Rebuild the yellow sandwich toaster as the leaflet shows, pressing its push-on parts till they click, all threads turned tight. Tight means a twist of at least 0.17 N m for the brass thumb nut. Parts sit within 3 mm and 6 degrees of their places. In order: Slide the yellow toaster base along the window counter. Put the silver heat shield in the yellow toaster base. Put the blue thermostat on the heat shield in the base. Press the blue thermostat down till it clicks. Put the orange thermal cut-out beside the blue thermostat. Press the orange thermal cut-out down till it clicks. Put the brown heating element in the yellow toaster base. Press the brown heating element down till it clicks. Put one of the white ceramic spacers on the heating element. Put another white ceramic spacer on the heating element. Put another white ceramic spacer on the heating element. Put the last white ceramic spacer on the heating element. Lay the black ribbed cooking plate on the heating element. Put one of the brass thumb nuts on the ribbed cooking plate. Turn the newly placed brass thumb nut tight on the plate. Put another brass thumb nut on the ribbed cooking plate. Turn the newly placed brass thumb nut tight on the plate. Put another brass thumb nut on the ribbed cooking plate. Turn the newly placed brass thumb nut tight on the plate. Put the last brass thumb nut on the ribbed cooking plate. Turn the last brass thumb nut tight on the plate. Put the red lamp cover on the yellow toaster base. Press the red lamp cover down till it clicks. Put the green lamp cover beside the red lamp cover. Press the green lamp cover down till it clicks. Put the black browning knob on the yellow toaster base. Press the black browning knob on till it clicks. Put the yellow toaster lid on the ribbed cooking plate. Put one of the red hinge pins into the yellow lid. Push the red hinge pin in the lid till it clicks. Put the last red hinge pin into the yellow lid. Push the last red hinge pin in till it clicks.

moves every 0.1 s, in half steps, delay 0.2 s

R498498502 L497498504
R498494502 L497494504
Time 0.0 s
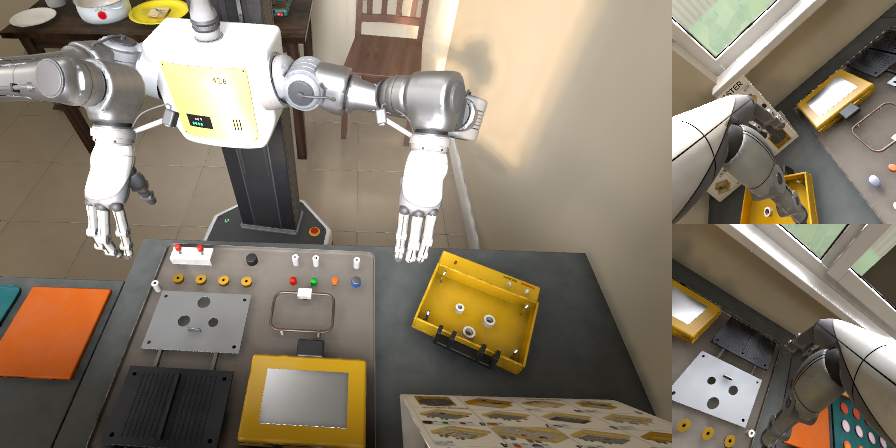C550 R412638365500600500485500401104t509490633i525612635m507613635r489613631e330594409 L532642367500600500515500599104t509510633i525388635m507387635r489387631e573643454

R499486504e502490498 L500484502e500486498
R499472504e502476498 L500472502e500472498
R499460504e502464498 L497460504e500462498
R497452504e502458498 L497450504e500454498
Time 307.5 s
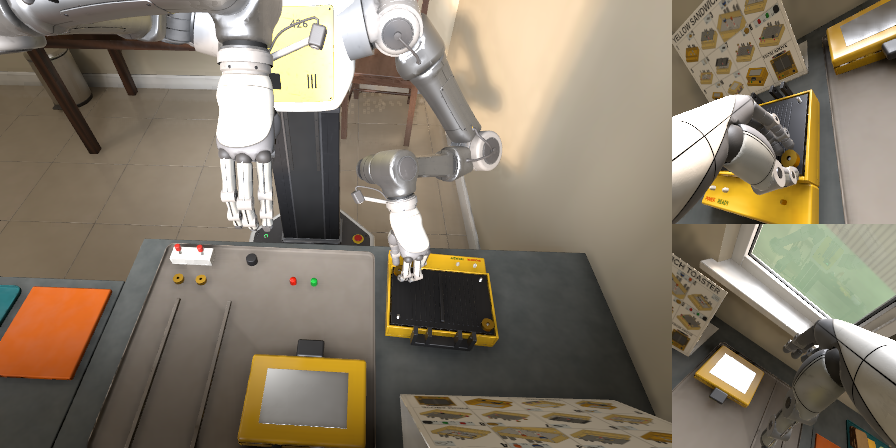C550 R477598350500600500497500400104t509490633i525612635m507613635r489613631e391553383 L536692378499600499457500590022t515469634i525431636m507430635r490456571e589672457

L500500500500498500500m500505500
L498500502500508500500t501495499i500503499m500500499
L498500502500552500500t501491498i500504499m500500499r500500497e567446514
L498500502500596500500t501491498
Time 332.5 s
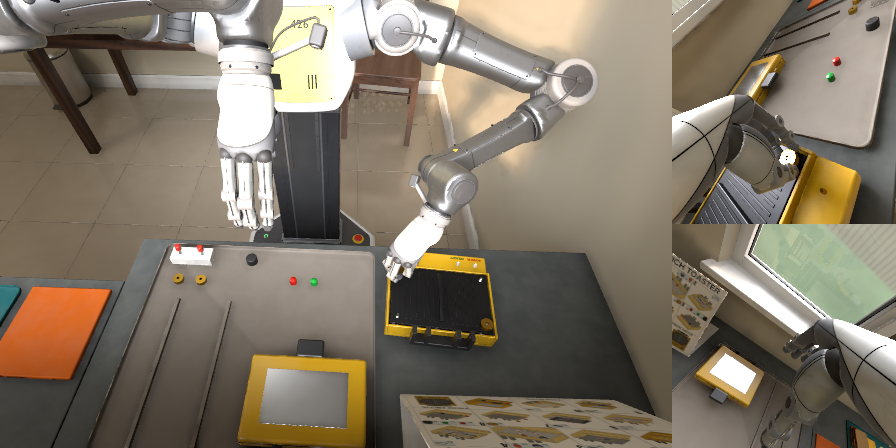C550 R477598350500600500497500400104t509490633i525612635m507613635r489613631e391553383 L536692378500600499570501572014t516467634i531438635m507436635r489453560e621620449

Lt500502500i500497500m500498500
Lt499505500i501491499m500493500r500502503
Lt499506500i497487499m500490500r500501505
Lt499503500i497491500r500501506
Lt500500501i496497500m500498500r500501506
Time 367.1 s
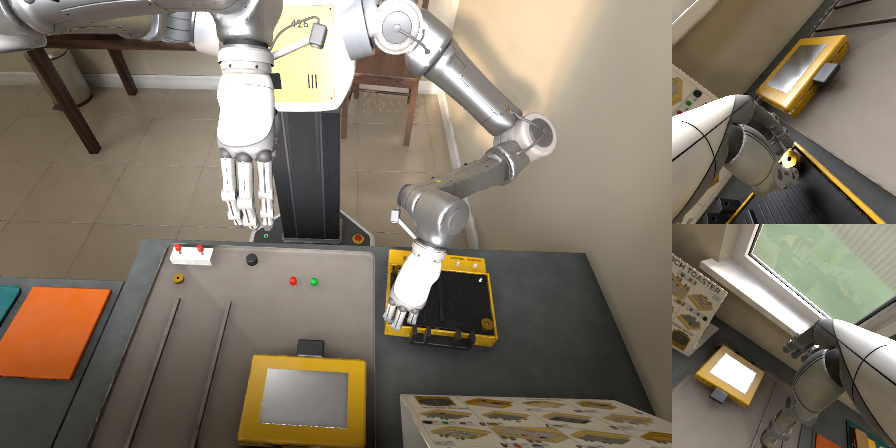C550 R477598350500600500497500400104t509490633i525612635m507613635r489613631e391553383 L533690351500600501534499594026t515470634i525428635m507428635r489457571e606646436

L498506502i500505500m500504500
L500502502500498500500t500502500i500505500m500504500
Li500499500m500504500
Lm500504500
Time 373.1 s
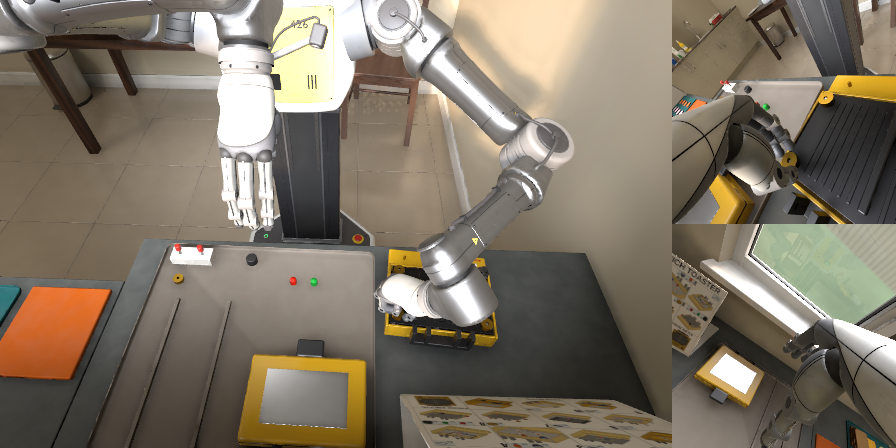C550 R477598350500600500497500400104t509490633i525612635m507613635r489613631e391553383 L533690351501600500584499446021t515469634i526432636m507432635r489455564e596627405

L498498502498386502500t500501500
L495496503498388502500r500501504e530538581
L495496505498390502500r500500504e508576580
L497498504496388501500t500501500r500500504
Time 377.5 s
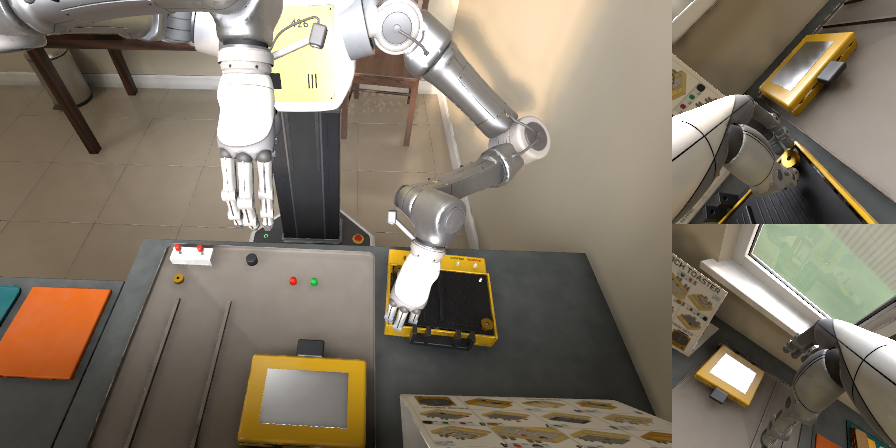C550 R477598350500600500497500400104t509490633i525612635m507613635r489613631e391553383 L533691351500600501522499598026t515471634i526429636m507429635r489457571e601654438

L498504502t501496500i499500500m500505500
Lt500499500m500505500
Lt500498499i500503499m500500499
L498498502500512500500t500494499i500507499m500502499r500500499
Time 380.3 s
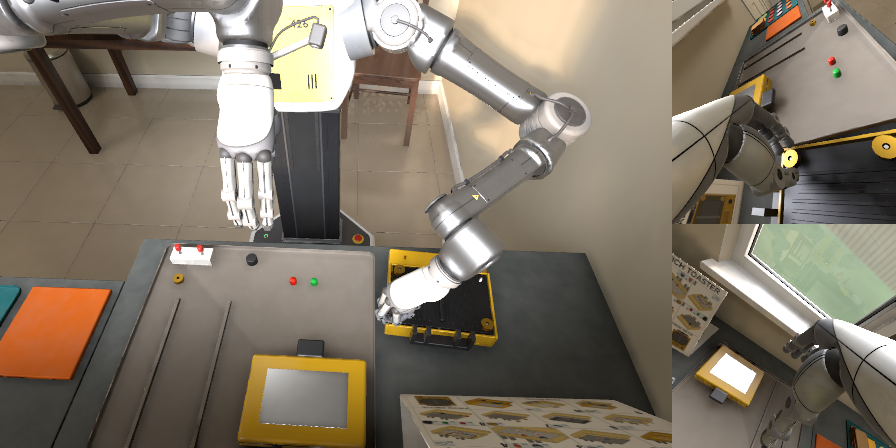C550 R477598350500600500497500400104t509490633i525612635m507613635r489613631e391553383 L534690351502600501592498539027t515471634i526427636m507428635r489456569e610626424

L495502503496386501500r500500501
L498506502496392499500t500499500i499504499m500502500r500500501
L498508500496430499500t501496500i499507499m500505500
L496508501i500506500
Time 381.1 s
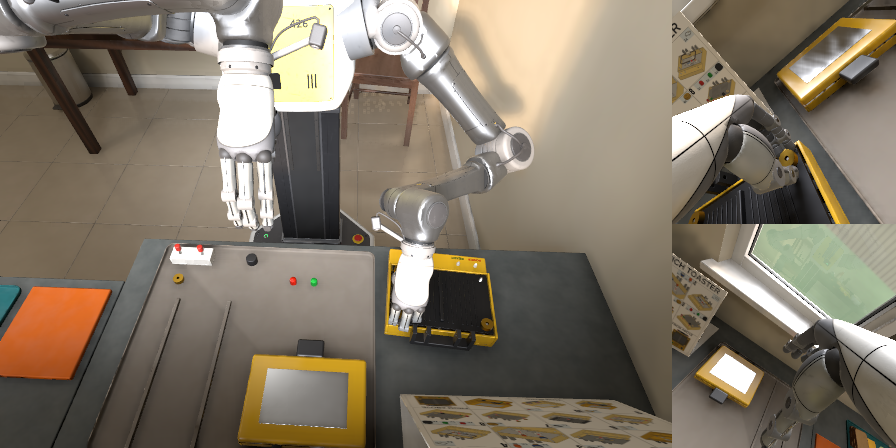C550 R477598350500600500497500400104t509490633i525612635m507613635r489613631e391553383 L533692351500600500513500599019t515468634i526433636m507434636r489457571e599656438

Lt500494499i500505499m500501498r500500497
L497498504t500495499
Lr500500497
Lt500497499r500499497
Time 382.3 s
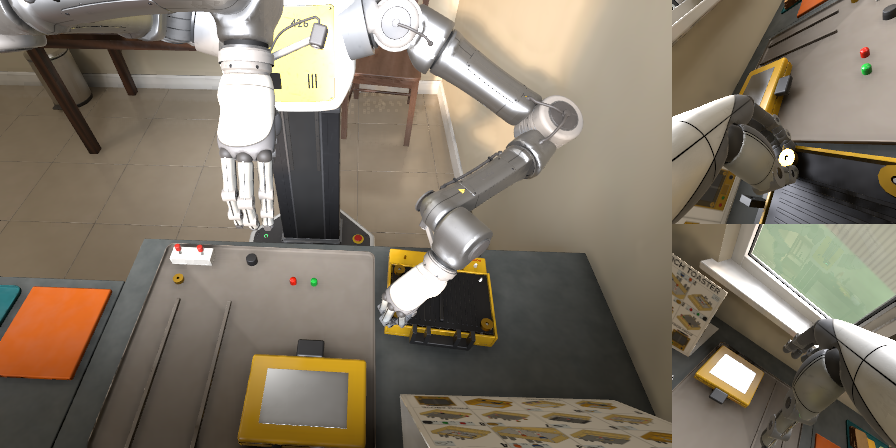C550 R477598350500600500497500400104t509490633i525612635m507613635r489613631e391553383 L533693351501600500593499538017t516468634i526434635m507435635r489455565e611627426

L498498502502616502500
L498498502502618500500
L497496504502616500500
L497498504502614498500
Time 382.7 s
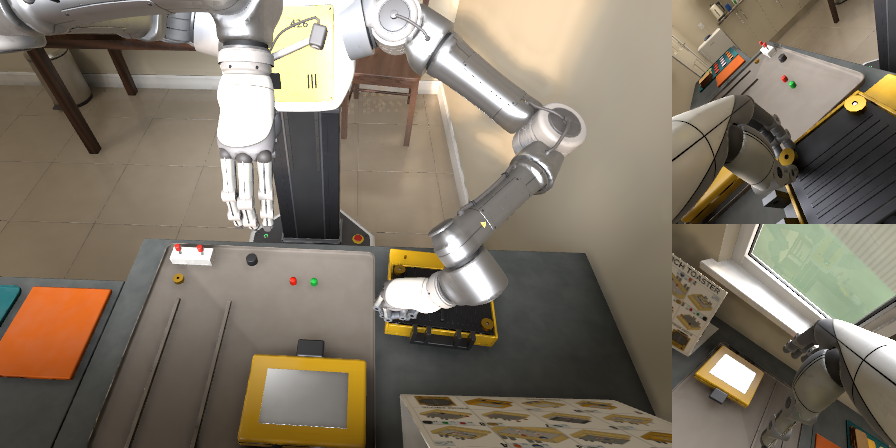C550 R477598350500600500497500400104t509490633i525612635m507613635r489613631e391553383 L533693351500600499590500457017t516467634i526433635m507434635r489455564e600625409

L498496502500598498500t500498499i499503499
L498492502500556498500t500499500i500501500m500501500
L500488502500502498500t500501500i500499500m500499500
L500484502500442498500i500499500
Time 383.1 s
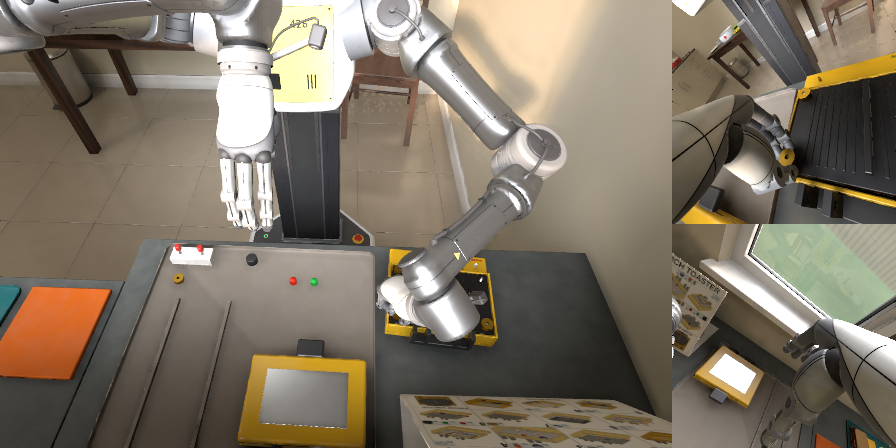C550 R477599350500600500497500400104t509490633i525612635m507613635r489613631e391553383 L533692351499600500547500412018t516467634i526432635m507434635r489455564e590626398

L502484502500402498500t500501500i500499500m500499500e559496553
L502490502500388500500i500499500m500498500e568494569
L500496502500384502500t500502500i500497500m500497500e567498579
L498498502500384502500t500501500
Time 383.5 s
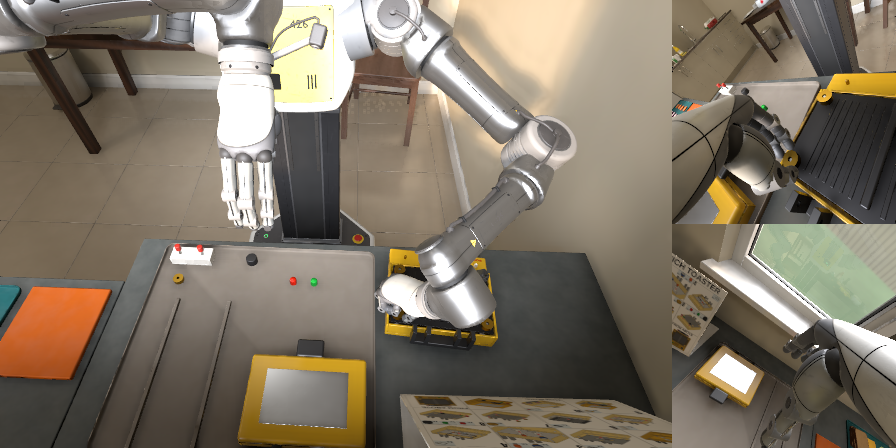C550 R477598350500600500497500400104t509490633i525612635m507613635r489613631e391553383 L533690351501600500582499443020t515468634i526431635m507433636r489455564e595625403

L500498502498384500500m500497500r500500502
L497498504498388502500t500501500m500497500r500501505e536528580
L493498505497390504500r500501506e509588588
L495498505496390501500e482620580
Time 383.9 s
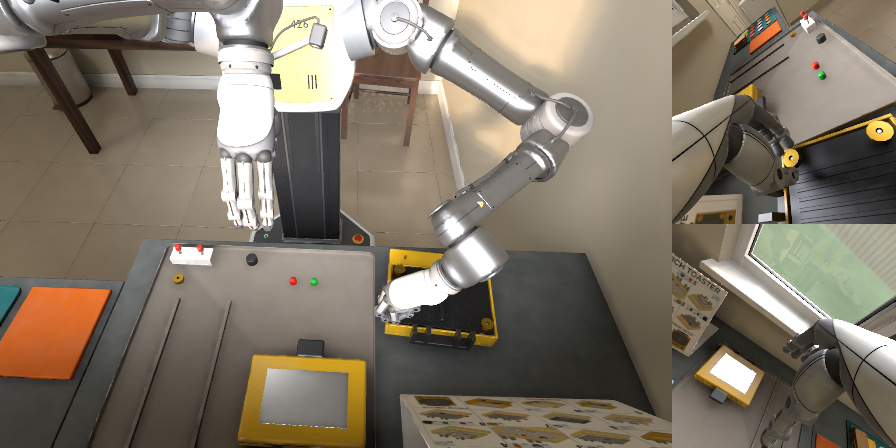C550 R477598350500600500497500400104t509490633i525612635m507613635r489613631e391553383 L534690351502600501597498524025t515470634i526428635m507429636r489455565e609623420

L500500502496386499500r500500503
L498504502496384499500
L496508501496396499500t500499501i500503500m500503500
L498508502496440499500t501496501i500505500m500506500
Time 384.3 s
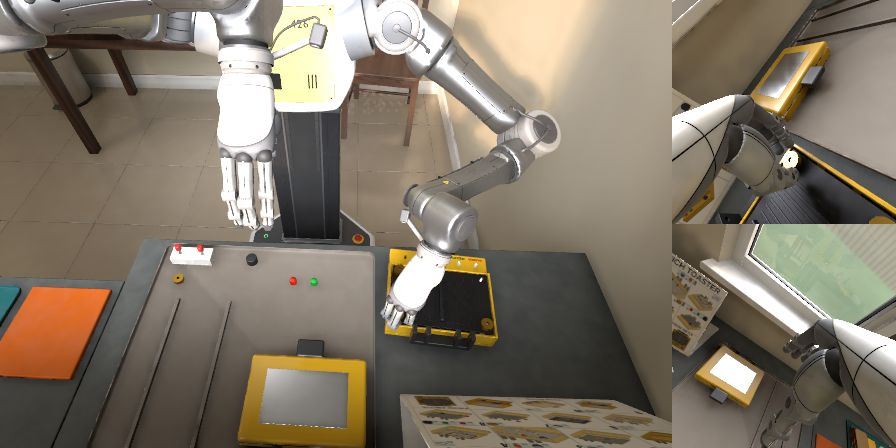C550 R477598350500600500497500400104t509490633i525612635m507613635r489613631e391553383 L533690351500600501548499587026t515470634i526428635m507428636r489456571e607643436

L498508502498482498500i500506500
L498506502500498498500t501494500i499506500m500506500
Lt500499500i499506500m500506500
Lt501497499i499502499m500501499
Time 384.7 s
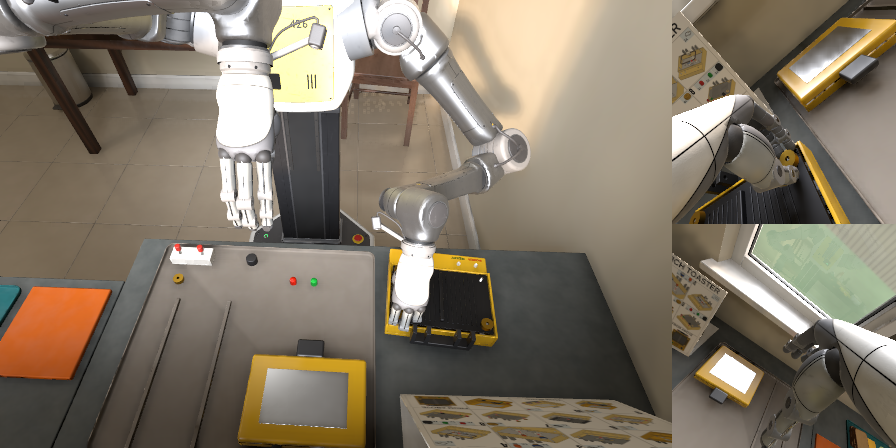C550 R477598350500600500497500400104t509490633i525612635m507613635r489613631e391553383 L533692351500600500514500599019t515468635i526433636m507433636r489456571e598658439

L498500502500512498500t501492498i499503499m500502499r500500499
L498500502500554498500t501490497m500502498r500500497
L500500502500596500500t501491498i500504499
L500500502500612502500t501492498r500500497
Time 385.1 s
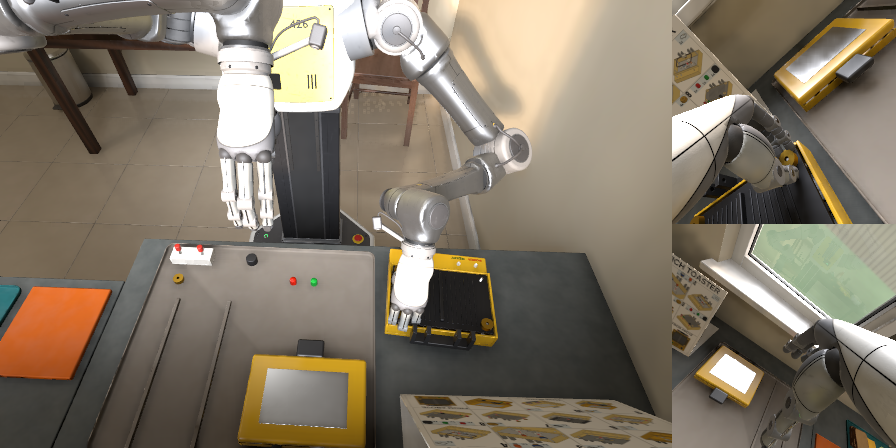C550 R477598350500600500497500400104t509490633i525612635m507613635r489613631e391553383 L533692351501600500530499595017t515468635i525434636m507435636r489456570e601654438

L500500502502614502500t501492498i500503499r500500497e541384442
L500500502502612502500
L500500500502610502500t501492498r500499497
L500498500500612502500
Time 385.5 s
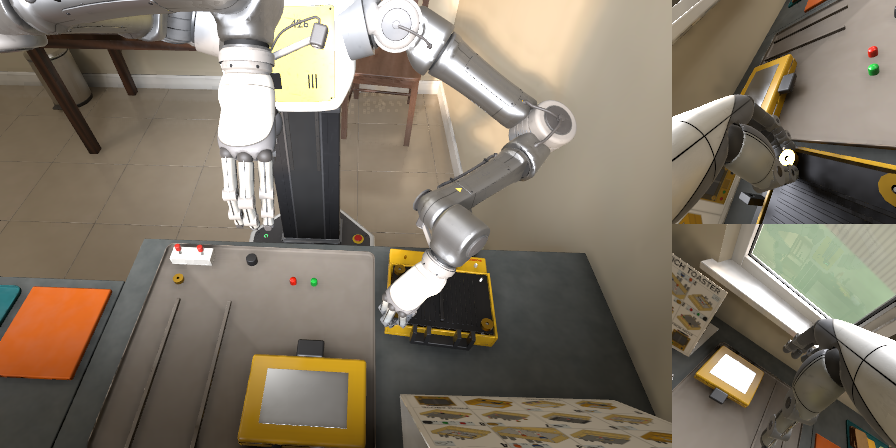C550 R477598350500600500497500400104t509490633i525612635m507613635r489613631e391553383 L533693351501600500586499551017t516468635i526434636m507435635r489456566e610635431

L498498502502614500500
L498498502502616500500
L498498502502616500500
L497498504502616498500
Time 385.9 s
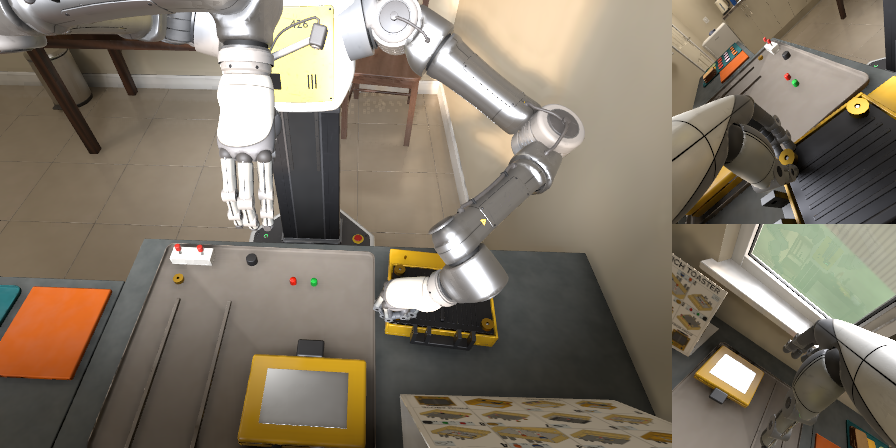C550 R477598350500600500497500400104t509490633i525612635m507613635r489613631e391553383 L533693351500600499596500472017t516467634i526432636m507434635r489455564e604627415

L497498504500606498500t500495499i499504499m500502499
L498494502500566498500t500498500i500501500m500501500
L498490502500514498500t500501500i500499500m500499500
L500486502500452498500i500499500
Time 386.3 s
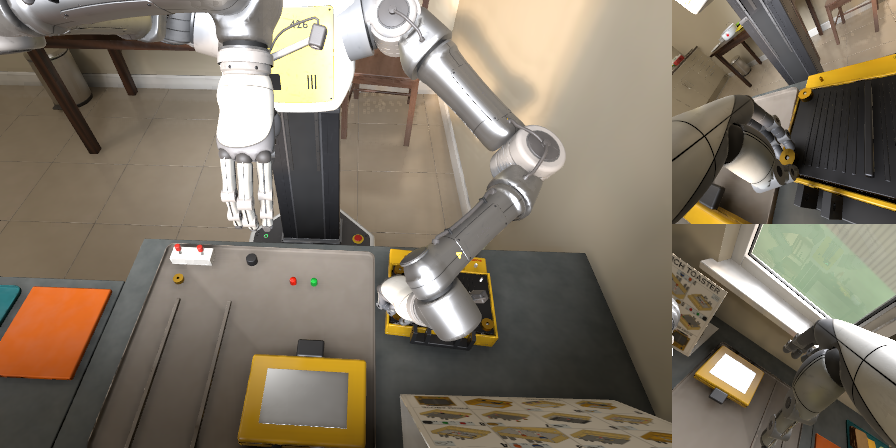C550 R477598350500600500497500400104t509490633i525612635m507613635r489613631e391553383 L533692351499600500548500412017t516467634i526433636m507435635r489455564e590627399

L499484504500406498500t500501500i499499500m500499500
L499488504500388500500t500501500i499499500m500498500
L500494502500386500500t499503500i500496500m500496500e567498579
L500498502500384502500m500495500r500501503
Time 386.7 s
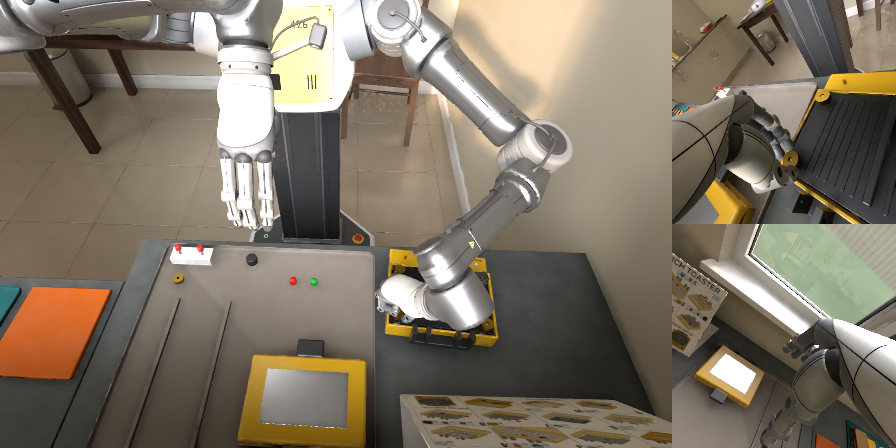C550 R477598350500600500497500400104t509490633i525612635m507613635r489613631e391553383 L533690351501600500580499440020t515468634i526431636m507433635r489455564e594627403

L500498502498384502500i500498499r500501505
L500498502498388502500r500501505
L495498503498390502500r500500504e519552578
L495498505498388502500e492598578
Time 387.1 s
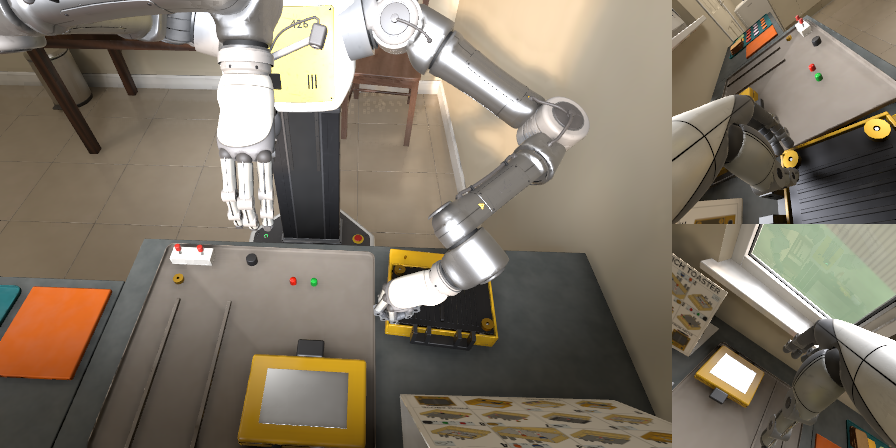C550 R477598350500600500497500400104t509490633i525612635m507613635r489613631e391553383 L533690351501600501598498520027t515471635i526428636m507428635r489456568e608626420

L497498504496386501500
L498502502496386499500r500500501
L496508501496392499500t500497500i500501500m500502500
L496510501496430497500t501494500i500505500m500505500
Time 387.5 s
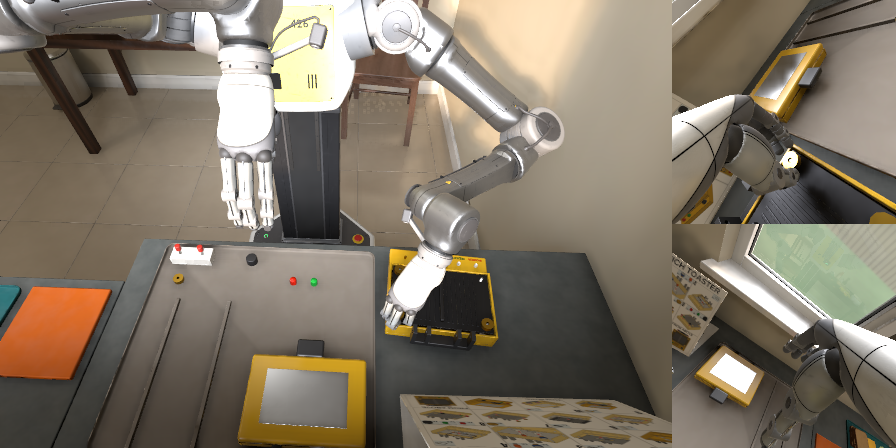C550 R477598350500600500497500400104t509490633i525612635m507613635r489613631e391553383 L533690351500600501552499586027t515471634i525428635m507428635r489456571e608642435

L498508502m500505500
L500504502t500499500i500505500m500505500
L500502502500500500500i500505500m500505500
Li500501500m500506500
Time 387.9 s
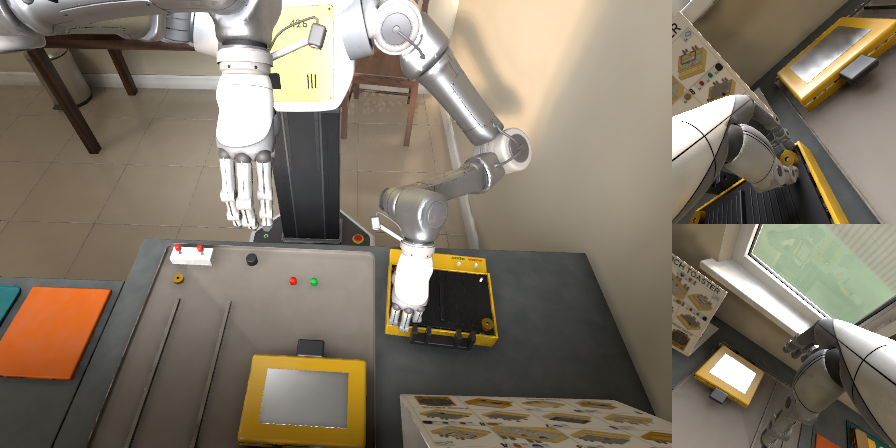C550 R477598350500600500497500400104t509490633i525612635m507613635r489613631e391553383 L533692351500600500513500599019t515468635i526432635m507433636r489456571e598657439

Lt501494498i500501499m500501499
Lt501491498i499502499m500501498r500500497
Lt501491498
L498498502500508500500t501494499r500500497
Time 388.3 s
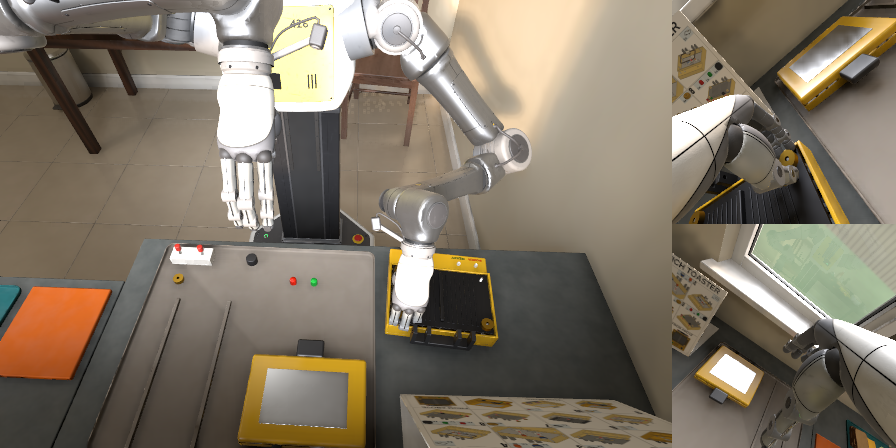C550 R477598350500600500497500400104t509490633i525612635m507613635r489613631e391553383 L533693351500600500513500599018t515468634i526433635m507435636r489456571e598658439

L498498502500546500500r500500497
L498498502500588500500t500495499
L498498502500610500500r500499498
L498498502500614502500t500494499e543382442
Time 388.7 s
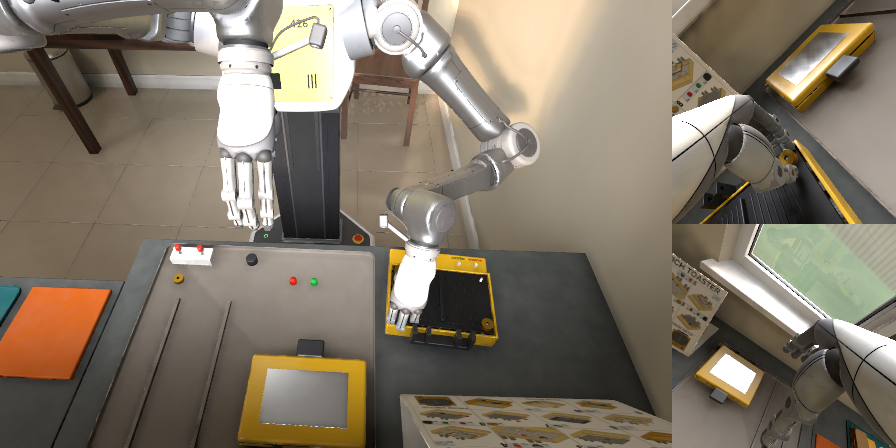C550 R477598350500600500497500400104t509490633i525612635m507613635r489613631e391553383 L533693351501600500545499589018t516467634i525433635m507434635r489456566e605648438

L500500500500612502500t500493498r500499499
L500500500502610502500t501493498r500500499e489438424
L500498500502612502500t500493498r500500498
L498498502502614502500t500494498
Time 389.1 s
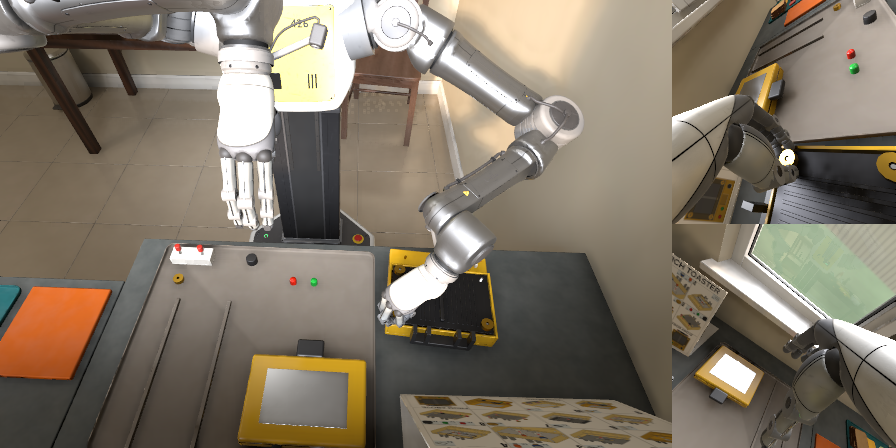C550 R477598350500600500497500400104t509490633i525612635m507613635r489613631e391553383 L533693351501600499593499537018t516467634i525432635m507434635r489455565e611630428

L498498502502616500500
L495498503502616498500
L495498503502616498500
L497498504502612498500t500495499i500503499
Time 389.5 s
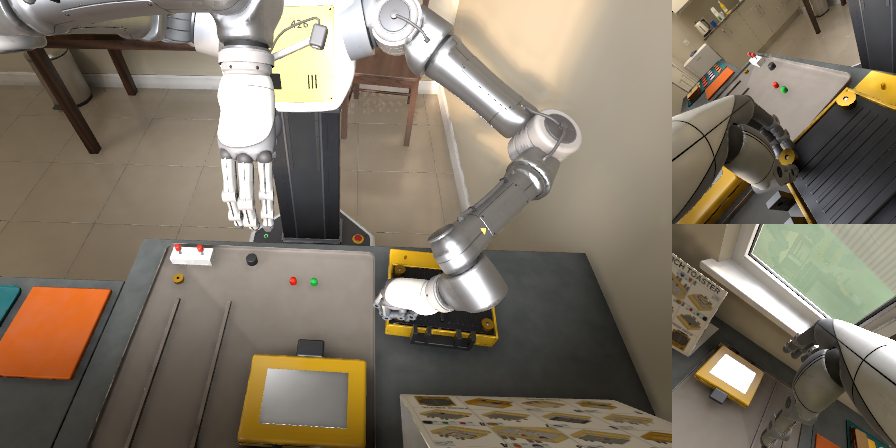C550 R477598350500600500497500400104t509490633i525612635m507613635r489613631e391553383 L533693351499600499590500456018t516466634i525431636m507434635r489455564e602627411

L497494504500576498500t500498500i500501500m500501500
L497492504500526498500t500499500i500499500m500499500
L499486504500464498500t500500499
L499484504500414498500t500500499i500499500m500498500e550494544
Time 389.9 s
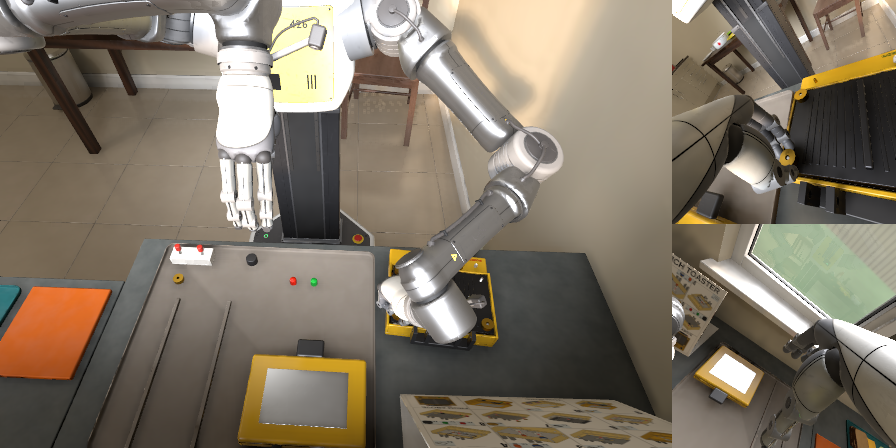C550 R477599349500600500497500400104t509490633i525612635m507613635r489613631e391553383 L533692351499600500545500411019t516467634i526431636m507434635r489455564e589627398

L500488502500390498500t500501500i500498500e565496565
L500494502500384500500t500503500i500496500m500497500e569496577
L500498502500384502500i500497500m500496500r500501503
L500498502498384502500t500502500r500501505
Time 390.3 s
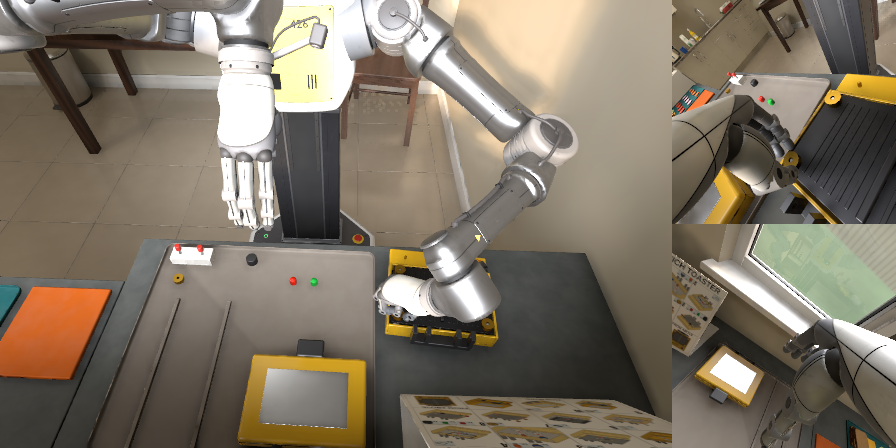C550 R477598350500600500497500400104t509490633i525612635m507613635r489613631e391553383 L533690351501600500589499454022t515468634i525430636m507432635r489455564e597626406

L500498502498386502500r500501506
L497498504498390502500e524550581
L495498505498388502500i500501500r500500503e498594579
L495498505498386502500
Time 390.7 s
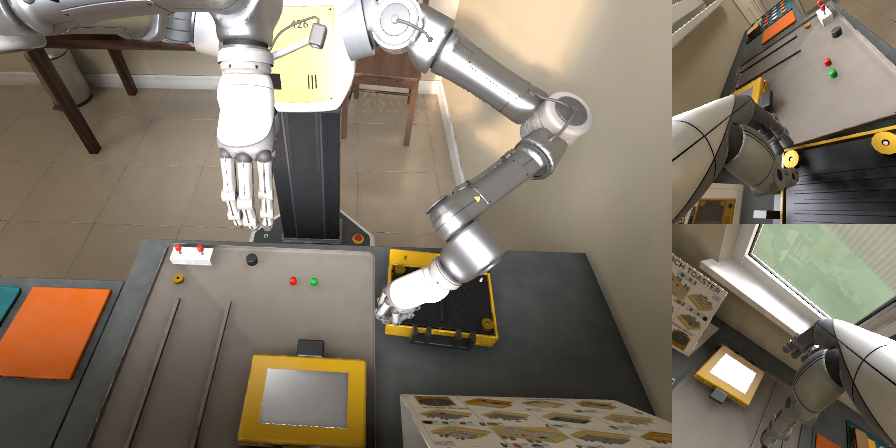C550 R477598350500600500497500400104t509490633i525612635m507613635r489613631e391553383 L534690351501600501594498535027t515471634i525427636m507428635r489457569e610625423

L496500501496384499500
L498506502496386499500i500502500m500501500
L498508502496422499500t500497501i500505500m500505500
L498510502i500506500
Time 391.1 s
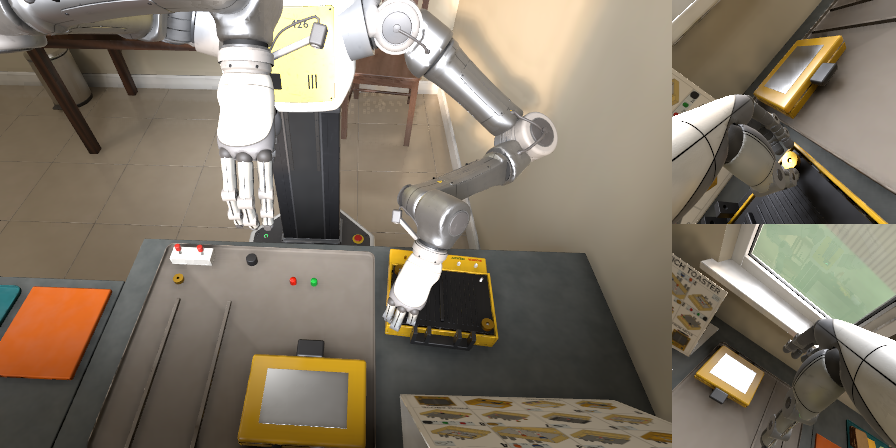C550 R477598350500600500497500400104t509490633i525612635m507613635r489613631e391553383 L533691351499600501527499596026t515471634i525429636m507428635r489456571e602652438

L498508502498494498500t501496500i500506499m500505500
Lt501494500i500506500m500505500
Lt500499500i500501500m500505500
L498498502500502498500t500495499i499503499m500501499
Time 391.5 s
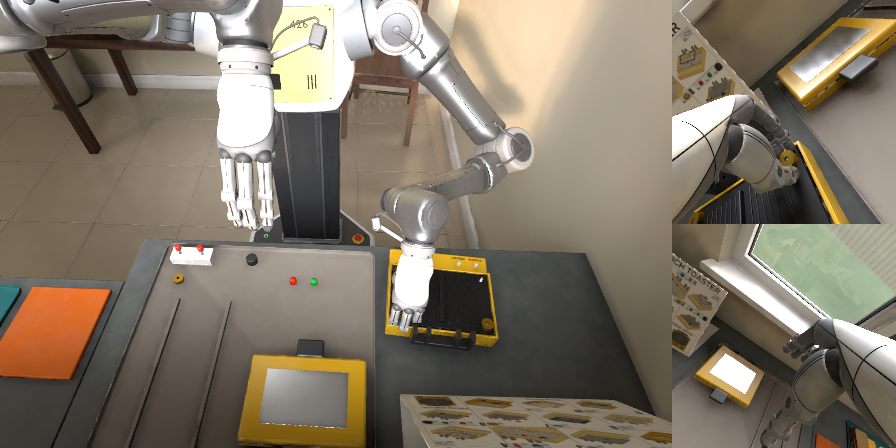C550 R477598350500600500497500400104t509490633i525612635m507613635r489613631e391553383 L533692351500600500513500599019t515469635i526434636m507433635r489456571e599656438

L498500502500536498500t501493498i499504498m500502498r500500497
L497500504500582500500t501494498m500501498
L500500502500608502500t501494498i500503499m500502499r500500497
L500498502502614502500t500494498r500500497e546380448
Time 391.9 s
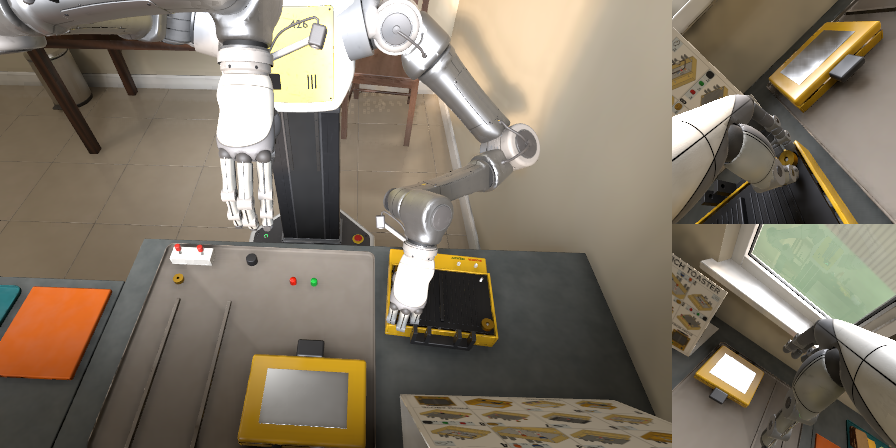C550 R477598350500600500497500400104t509490633i525612635m507613635r489613631e391553383 L533693351501600500541499591017t516468634i526435635m507434635r489456569e605648437

L502498500502614502500r500500497
L500500500500610502500t500494499r500499497
L500498500500610502500e470470421
L500498502502614500500
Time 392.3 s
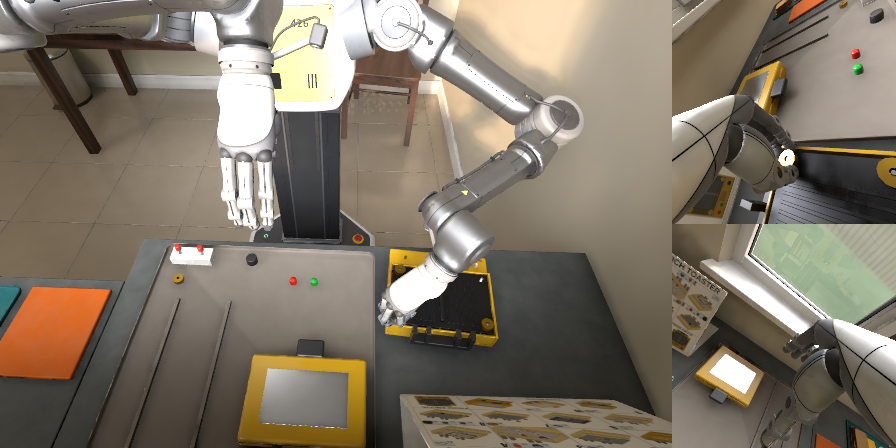C550 R477598350500600500497500400104t509490633i525612635m507613635r489613631e391553383 L533693351501600500591499541017t516468634i526435635m507434635r489456566e611630428

L498498502502616500500
L496498501502616500500
L498498502502616500500
L496498501502616498500t500495499r500499499
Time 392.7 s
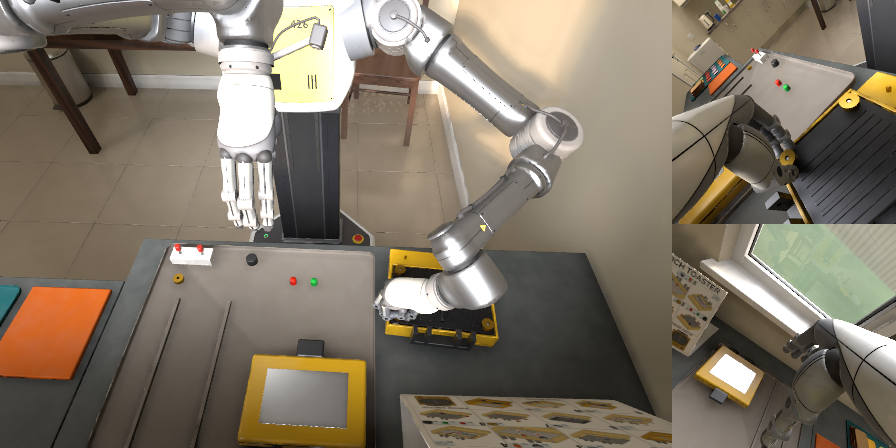C550 R477598350500600500497500400104t509490633i525612635m507613635r489613631e391553383 L533693351500600499587500450017t516467634i526434636m507434635r489455565e599627408

L496496501502584498500t500498500i499502500m500501500r500500499
L498492502500536498500t500501500i500499500m500499500r500501500
L498488502500476498500r500501501e511492508
L497482504500422498500t500501500e545492539
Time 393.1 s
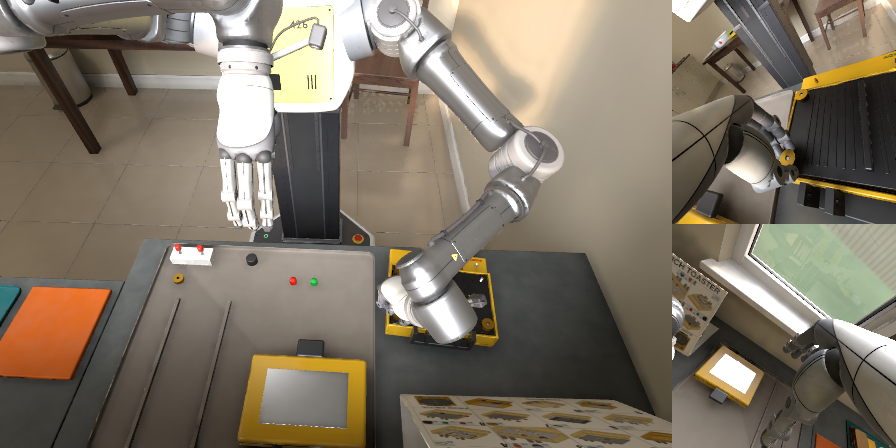C550 R477599349500600500497500400104t509490633i525612635m507613635r489613631e391553383 L533692351499600500545500411019t515468635i526433636m507433635r489455564e588626397

L499486504500392500500t500501500i500499500m500499500e565498565
L502492502500384500500t500502500i500498500m500497500e571496578
L500496500500384502500t500503500i500495500m500495500r500500503
L498498500498384502500t500502500i499496500r500501505
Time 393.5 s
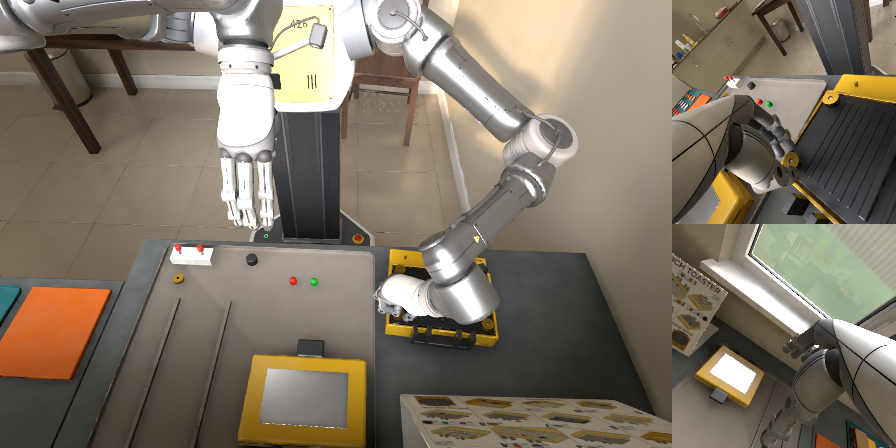C550 R477598350500600500497500400104t509490633i525612635m507613635r489613631e391553383 L533690351501600500592499460022t515469635i526431636m507432635r489456565e601625409

L500500502498386500500
L497498504498390502500r500500503e528546583
L495496505495392503500r500500502
L495498503496390501500e484602568
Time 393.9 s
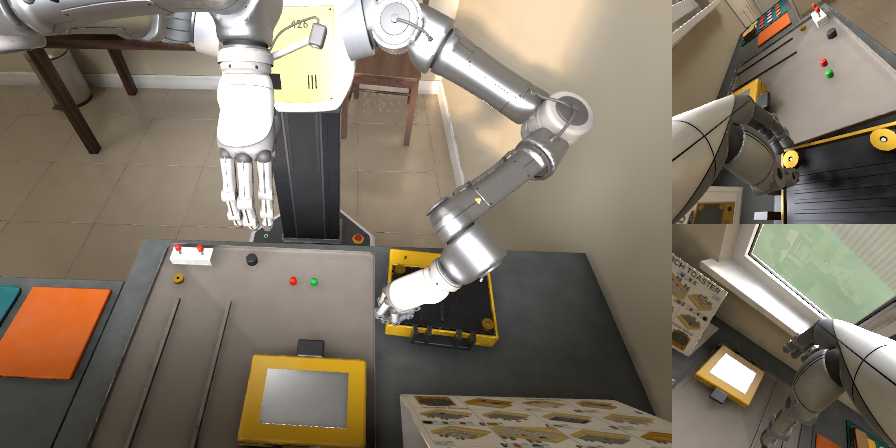C550 R477598350500600500497500400104t509490633i525612635m507613635r489613631e391553383 L533690351501600501591498541027t515471635i525427636m507428635r489457570e611627426

L496500501496388499500
L498504502496386499500
L498506502496410499500t501495500i500505500m500503500
L498508502498454500500t501494500i500507500m500505500
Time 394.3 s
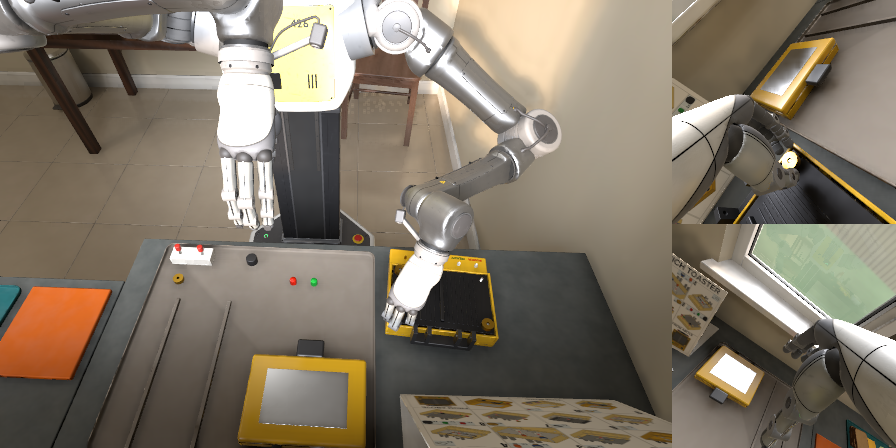C550 R477598350500600500497500400104t509490633i525612635m507613635r489613631e391553383 L533691351500600501533499594028t515471635i525427636m507428635r489457571e604649437

L498508502t501494500i500507500m500505500
Lt500500499i500507499m500505500
Li500502499m500505500
Lt501494498i499504498m500501499
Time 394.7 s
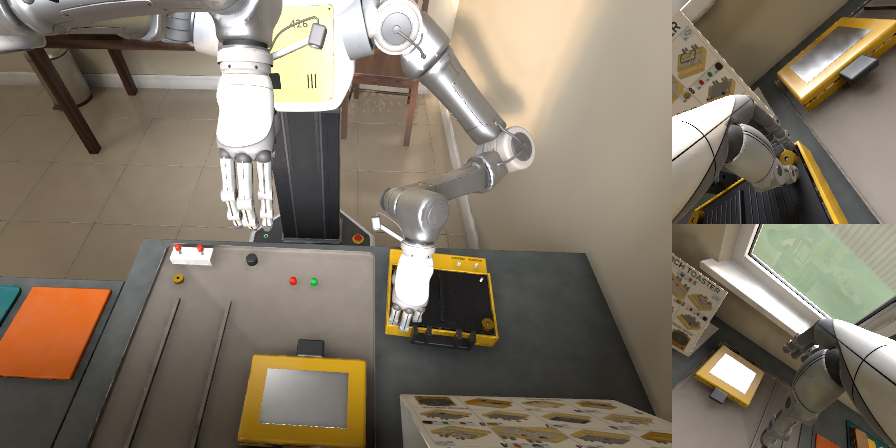C550 R477598350500600500497500400104t509490633i525612635m507613635r489613631e391553383 L533692351499600500513500599019t515468635i526433636m507432635r489457571e599656438

Lt501490499i499504499m500501499r500500497
Lt501491499
Lr500500497
L498500502500524500500t501493498m500502499r500500497
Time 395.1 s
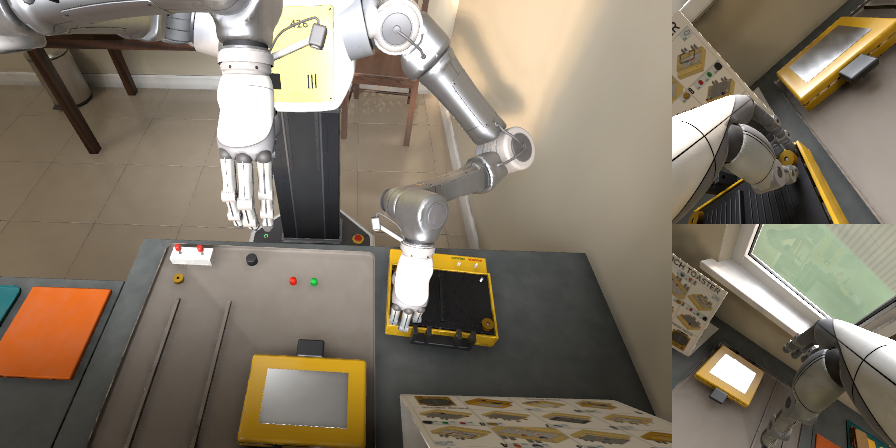C550 R477598350500600500497500400104t509490633i525612635m507613635r489613631e391553383 L533692351500600500513500599018t516467635i526434636m507433635r489457569e599656438

L498500500500570498500t501493498i499505498r500500497
L498500502500602500500
L500500502500614502500t501493498r500499498
L500498500500612502500e530386436
